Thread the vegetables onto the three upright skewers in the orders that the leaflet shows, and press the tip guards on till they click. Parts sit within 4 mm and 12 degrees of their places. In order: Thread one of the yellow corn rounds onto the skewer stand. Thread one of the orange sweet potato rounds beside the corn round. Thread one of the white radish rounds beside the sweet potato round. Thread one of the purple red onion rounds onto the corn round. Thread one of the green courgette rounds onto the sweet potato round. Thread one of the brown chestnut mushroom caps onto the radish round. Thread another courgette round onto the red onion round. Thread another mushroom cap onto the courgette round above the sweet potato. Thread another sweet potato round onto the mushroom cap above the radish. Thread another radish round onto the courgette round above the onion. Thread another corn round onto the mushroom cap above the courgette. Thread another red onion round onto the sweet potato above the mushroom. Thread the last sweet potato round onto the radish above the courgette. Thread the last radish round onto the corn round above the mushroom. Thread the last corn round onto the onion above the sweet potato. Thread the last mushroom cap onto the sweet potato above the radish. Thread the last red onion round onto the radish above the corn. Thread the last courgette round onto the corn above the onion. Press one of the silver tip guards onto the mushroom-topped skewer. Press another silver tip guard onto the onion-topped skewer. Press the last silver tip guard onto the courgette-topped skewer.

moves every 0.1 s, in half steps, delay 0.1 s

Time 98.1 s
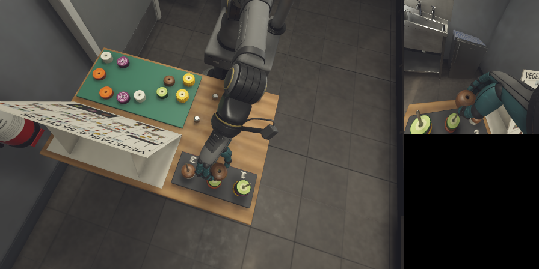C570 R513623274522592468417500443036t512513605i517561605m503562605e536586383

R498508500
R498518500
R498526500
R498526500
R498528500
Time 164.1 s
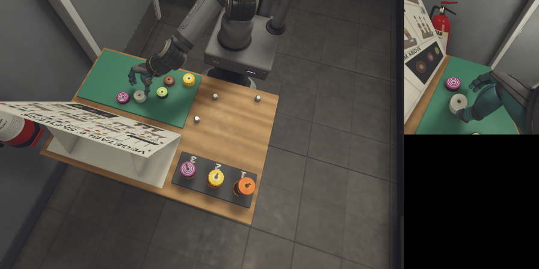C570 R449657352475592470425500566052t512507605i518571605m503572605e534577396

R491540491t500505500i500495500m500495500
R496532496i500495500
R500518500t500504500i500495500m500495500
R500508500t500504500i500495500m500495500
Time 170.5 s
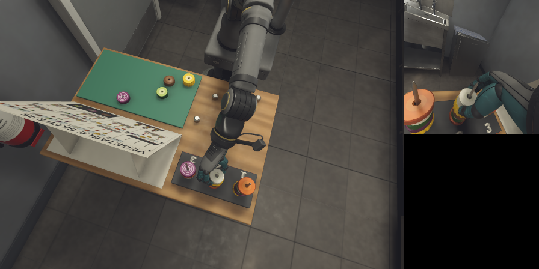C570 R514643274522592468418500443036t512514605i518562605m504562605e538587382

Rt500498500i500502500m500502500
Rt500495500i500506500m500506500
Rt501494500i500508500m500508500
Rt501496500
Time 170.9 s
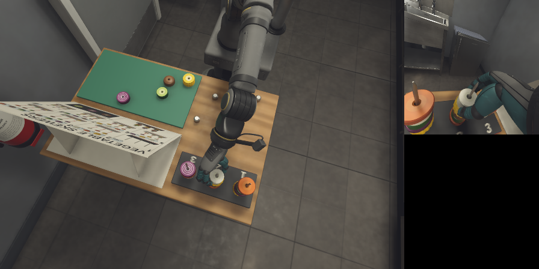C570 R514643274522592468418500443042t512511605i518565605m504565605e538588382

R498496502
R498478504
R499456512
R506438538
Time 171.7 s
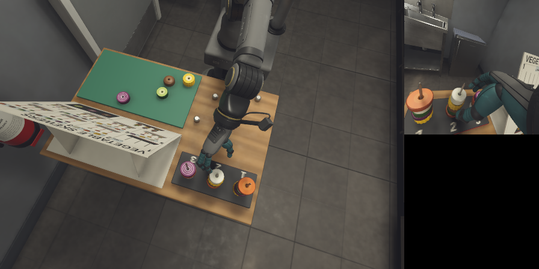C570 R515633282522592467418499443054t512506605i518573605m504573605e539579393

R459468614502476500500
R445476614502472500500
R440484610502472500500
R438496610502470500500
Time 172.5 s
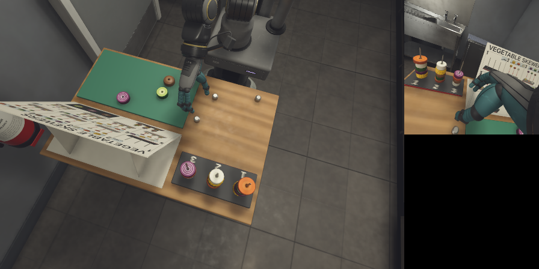C570 R500626325530592476438500421057t512504605i518574605m504574605e537569426

R470560605500470500500
R472566601502470500500
R471570599502470500500
R469574595502470500500
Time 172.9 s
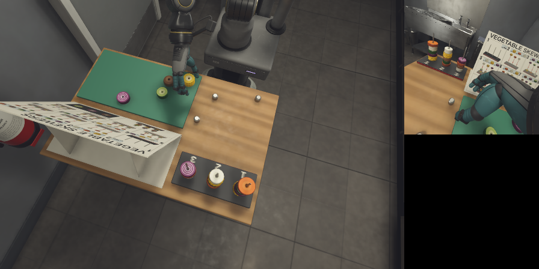C570 R495636345534592481454499411057t512504605i518574605m504574605e536570434

R469574591502472500500
R471566579502476500500
R476556567502484500500
R480540546500490500500
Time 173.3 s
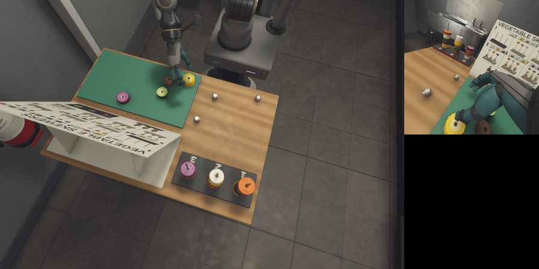C570 R490649362537592488470500405057t512504605i518574605m504574605e534570432

R487526529
R493514513
R496506504502500502500
hold
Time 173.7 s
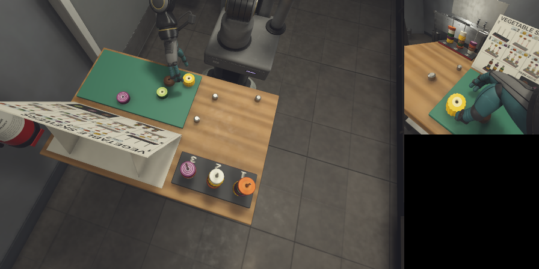C570 R488655368538592489474499403057t512504605i518574605m504574605e533570427

hold
hold
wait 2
R502500498
hold
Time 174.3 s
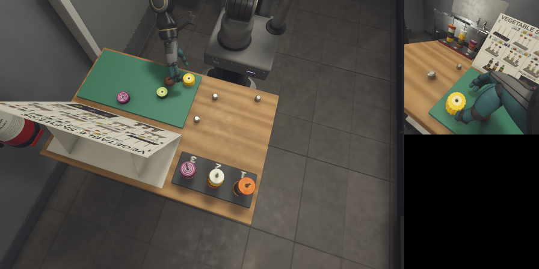C570 R487655368537592490474500404057t512504605i518574605m504574605e533570427

hold
hold
R508512497
R518524494
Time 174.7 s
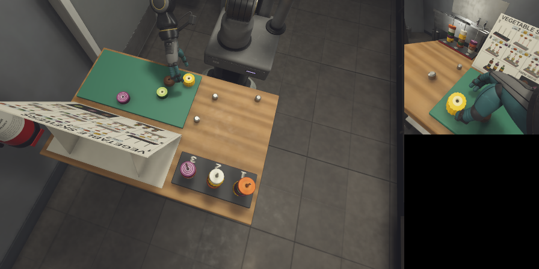C570 R488655368537592490474500404057t512504605i518574605m504574605e533570427

R521536492
R520540494t500503500i500497500m500497500
R510540497t500505500i500495500m500495500
R504534498m500495500
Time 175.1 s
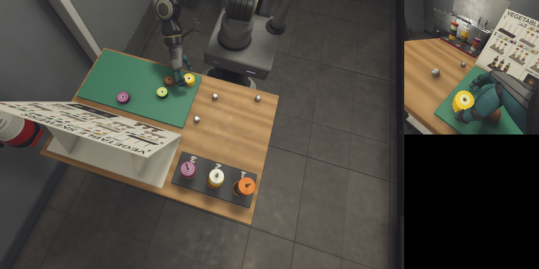C570 R491661367537592490474500404056t512505605i518574605m504574605e532570425

R500522498t500504500i500495500m500495500
Rt500504500i500495500m500495500
Rt500504500i500495500m500495500
Rt500504500i500495500m500495500
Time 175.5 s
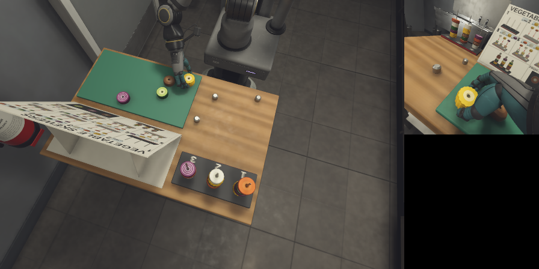C570 R492665367537592490474500404044t513510605i518567605m504566605e531570420

Rt500500499i500499500m499500500
Rt500506500i499497500m500499500
Rt501512499i499494499m500498499
Rt501515499i500492499m500496499
Rt501513498
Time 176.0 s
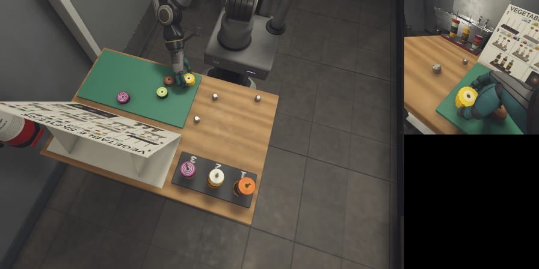C570 R492665367537592490474500404041t513512605i517565605m503565605e531570420

R500496500t501514498i500490499m500494499
R500478500i499490498
R502456496500502498500
R506428479500508498500
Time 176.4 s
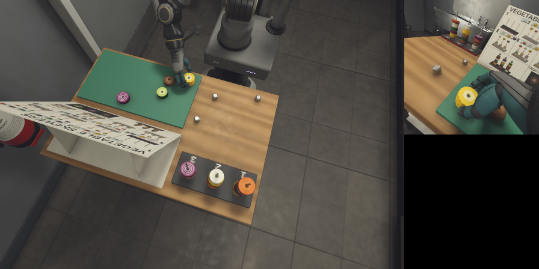C570 R492663367537592490474500404039t513513605i518564605m503564605e531570422

R510412459500516500500
R514406434500524500500
R518412416500528500500
R521422404500530500500
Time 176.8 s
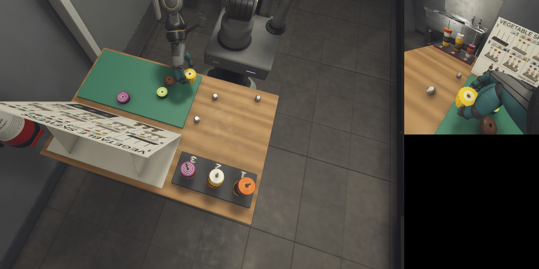C570 R494648359536592486464500407039t513513605i517564605m503564605e535570435

R524428397498530500500
R524434395498530498500
R524438391498530498500
R519444388500530498500
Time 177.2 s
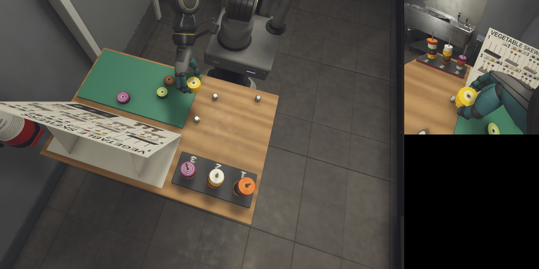C570 R497635341533592480447500415039t513513605i517564605m503564605e538570435

R513450384498530500500t500514498
R507458383498532500500
R502464379498532500500
R494472378498532498500
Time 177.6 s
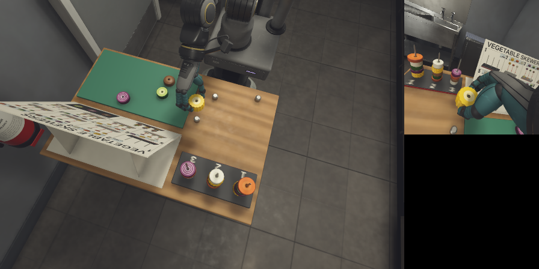C570 R500626320528592474432500426039t512513605i517564605m503564605e537569424

R488478377498530500500
R482486377498530500500
R478494380500530500500
R476500392500526500500
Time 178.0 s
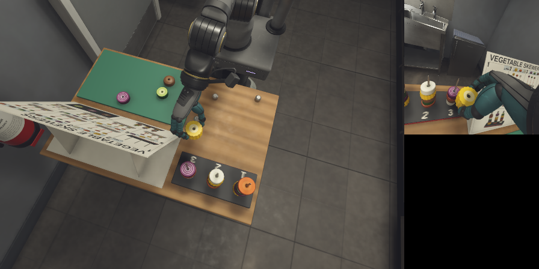C570 R498622297524592469420500440039t512513605i517564605m503564605e534573406

R475504410500520500500
R480502436
R484502459
R490502481
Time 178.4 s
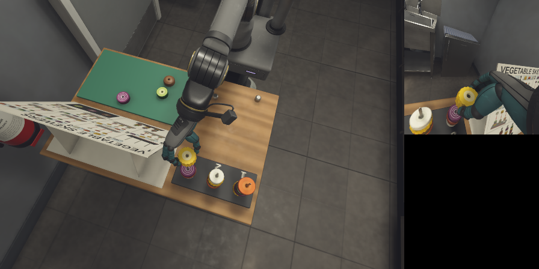C570 R494623283520592467414501449039t512513605i517564605m503564605e531583388

hold
R498500498498500500500
hold
hold
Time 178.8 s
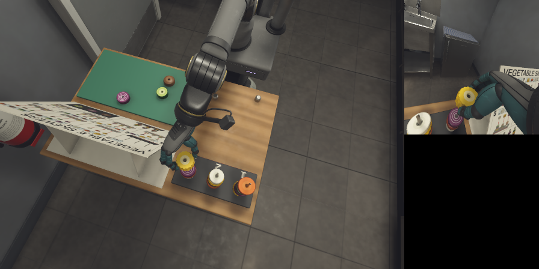C570 R493623280520592467414501449039t512513605i517564605m503564605e530585385

hold
hold
R498498502
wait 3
R500508502t499514498i501491499
R502516502
R502524500
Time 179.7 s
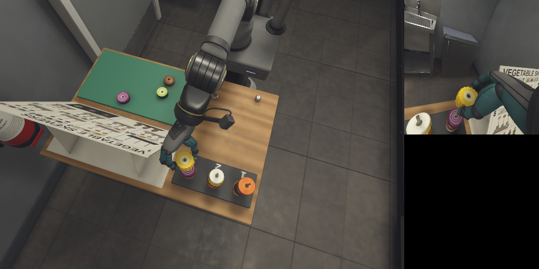C570 R493623280520592466414500449039t512513605i518564605m503564605e531585386

R500526500
R498528500
R498532500t502514498
R500544500
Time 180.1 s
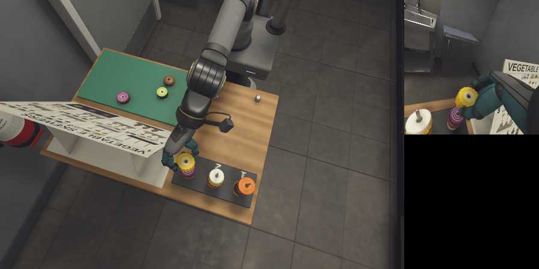C570 R493628280520592466414500449039t510513605i519564605m503564605e531585386

R500558500
R498564502
R498558502
R498546500
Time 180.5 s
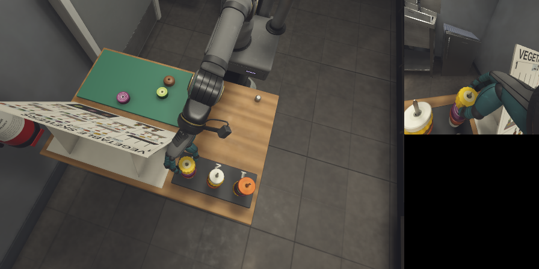C570 R493637280520592466414500449039t511513605i519564605m503564605e531585385

R500532500t502511498i499493499m500496499
R500520500t501504500i500498500m500499500
Rt500499500i500501500m500501500
Ri500501500m500501500
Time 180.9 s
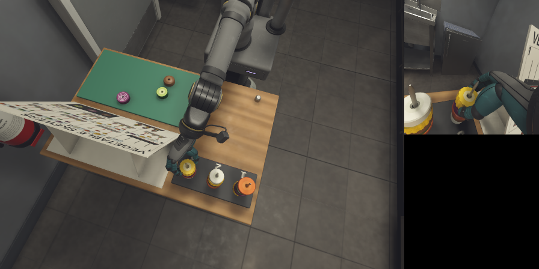C570 R493644280520592466414500449040t512512605i518564606m503565605e532586384

R498500500t500499500i500502500m500502500
Rt500498500i500502500m500502500
Rt500495500i500506500m500506500
Rt501492500i500508500m500508500
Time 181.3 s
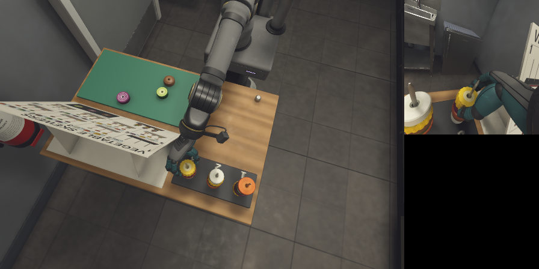C570 R493645280520592466414500449045t511510605i518567606m503567606e531586384

Rt501495500
R500498502i499503500
R500480504
R503458510
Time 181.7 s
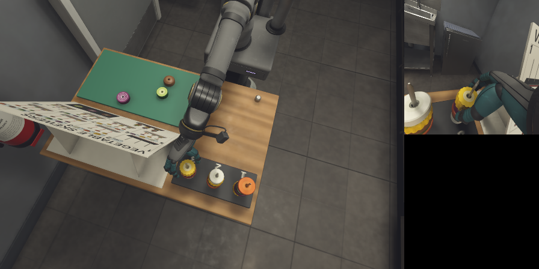C570 R493645280520592466414500449058t512504605i518574606m503574606e531586384

R510444539
R521446574t501501500i500499500m500499500
R530454604t501502500
R535462615500502500500t500501500i500500499
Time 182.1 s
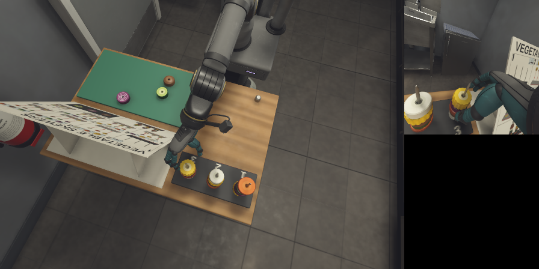C570 R495637286520592466414500449058t512504605i518574606m503575606e533581390

R531472612502510500500t500503500i500499500m500499500
R526480602502520500500t500501500
R513490591502530500500
R500498586502538500500t500499500
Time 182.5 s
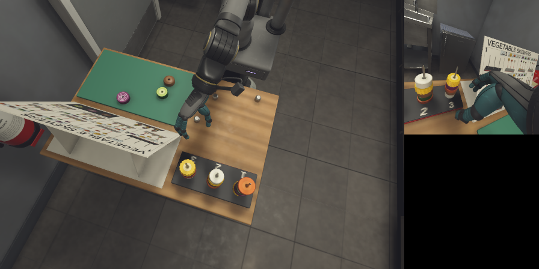C570 R501631306518592465411500454055t513506605i518573605m503574606e537572410

R488508584502544500500
R480514582502546500500i500501500
R473518579502546500500
R469520577502546500500
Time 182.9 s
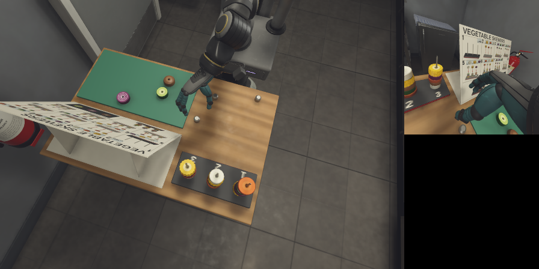C570 R500632321509592462403500477056t513505605i518573606m503573606e537570422

R467522576502546500500
R465524574500546500500
R463526572500546500500
R463528572502546500500
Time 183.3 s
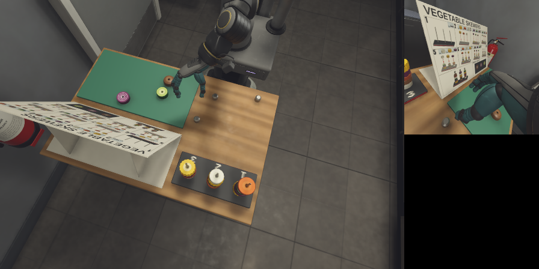C570 R495635333499592461400500502056t513505605i518574606m503573606e537569428

R463532572502546500500
R465534570502546500500
R464536568500546500500
R466536566502546500500
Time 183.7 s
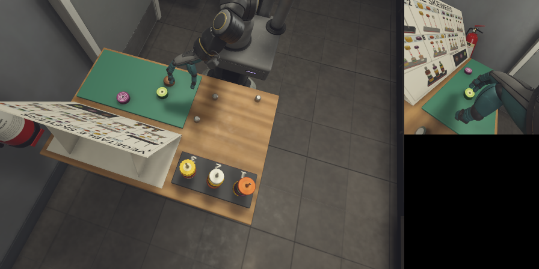C570 R487641348487592463406500533056t513505605i518574606m503573606e537569430

R466540566502546500500
R468542565502544500500
R468546561500540500500
R469544557500534500500
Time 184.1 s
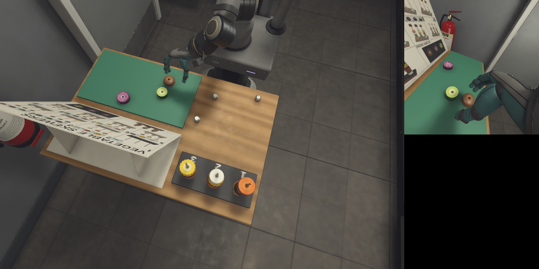C570 R481648360477592468419500558056t513505605i518574606m503573606e537569428

R476536544
R483528532502510500500
R492516517
hold
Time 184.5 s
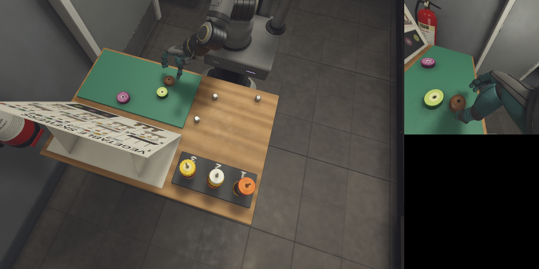C570 R477655369473592472429500570056t513505605i518574606m503573606e536569425

R498500500
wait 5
R498500498
hold
hold
R500500498
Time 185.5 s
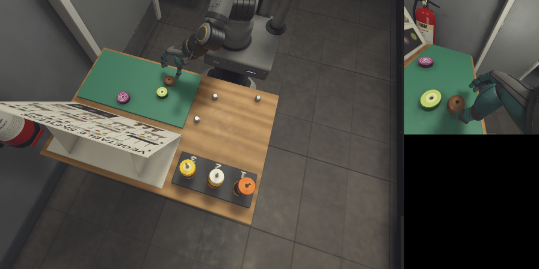C570 R476656370473592472429500570056t513505605i518574606m503573606e536569425

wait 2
R491512493
R487524487
R482538484
R487542485t500502500i500498500m500497500
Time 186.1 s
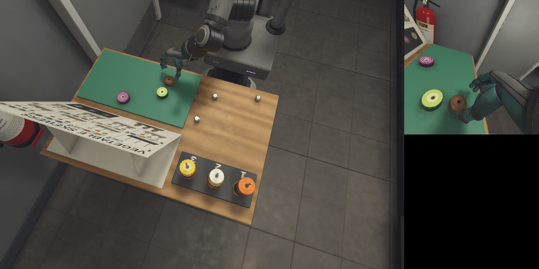C570 R475658369473592473429500570056t513505605i518574606m503573606e536570422

R491540491t500504500i500496500m500495500
R496532496m500495500
R498518500t500504500i500496500m500495500
Rt500504500i500496500m500495500
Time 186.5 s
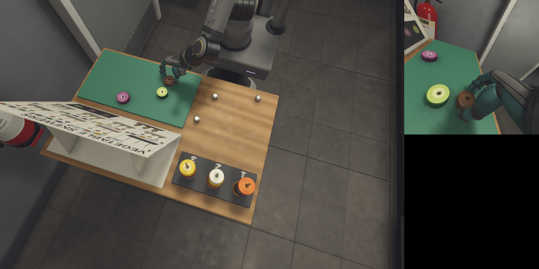C570 R473665367473592473429500570050t513508605i518571606m503569606e535571414

R500502500t500504500i500496500m500494500
Rt500504500i500495500m500494500
Rt500499500i500495500m500499500
Ri500494500
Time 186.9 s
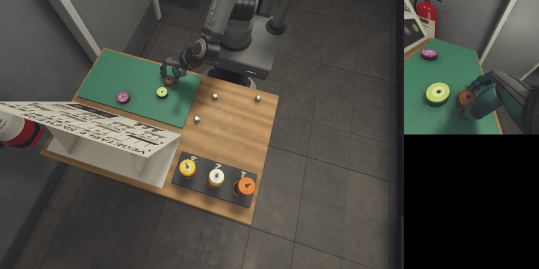C570 R473666367473592473429500570042t513511605i517567606m503565606e535571414

Rt500501500i500499500m500498500
Rt500508499i500497499m500497499
Rt501514499i500495499m500495499
R498496498t501516498i500492499m500495499
R498478498i500492499m500495499
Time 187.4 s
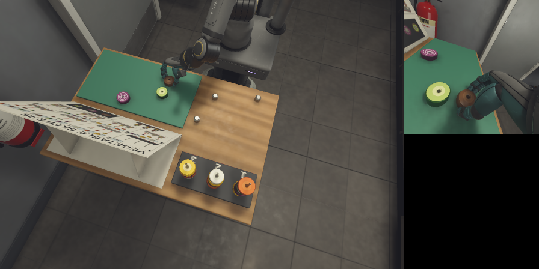C570 R474666367473592473429500570039t513512605i518563605m503563605e535571414

R499454494500498500500t500515497i500490498m500493498
R512430477500488500500m500492498
R526418453500474500500
R539420430500464500500
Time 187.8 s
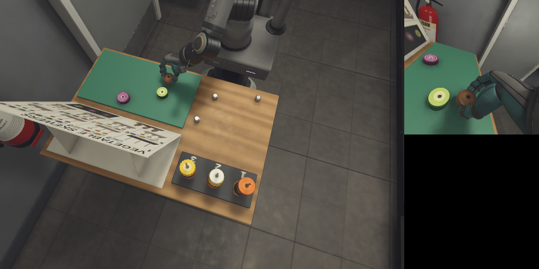C570 R474659366473592472427500569037t513513604i518562605m503563605e536570419

R548428415500458500500
R555440406500456500500
R559446402500454500500
R559452400500454500500
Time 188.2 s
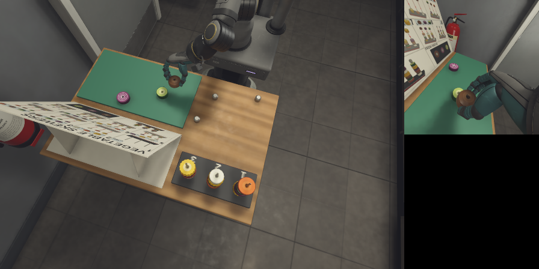C570 R482646352481592466413500549037t513513604i518562605m503562605e537569424

R558454398498456500500
R558458398498456500500
R560460398498456500500
R560460398500454500500
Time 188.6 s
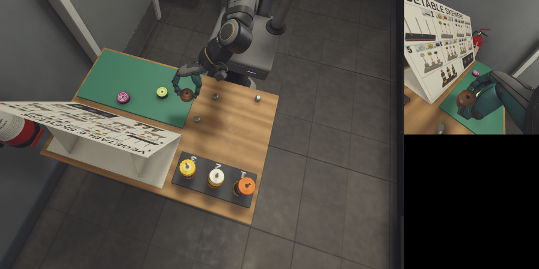C570 R492638336489592463404500527037t513513604i518562605m503562605e538570420

R560462396500454500500
R560464396500454498500
R560468394498454498500
R560470394498456498500e515516442
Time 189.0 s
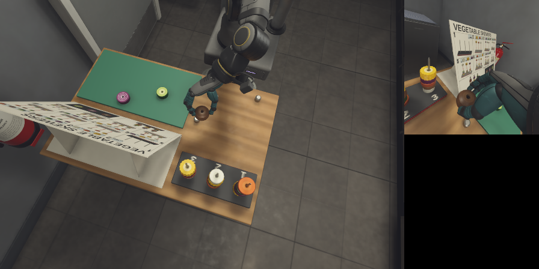C570 R505630315501592462400500495037t513513604i518562605m503562605e539571412

R560472392498456500500
R562476392498456500500
R560480392498454500500
R562486392498454500500
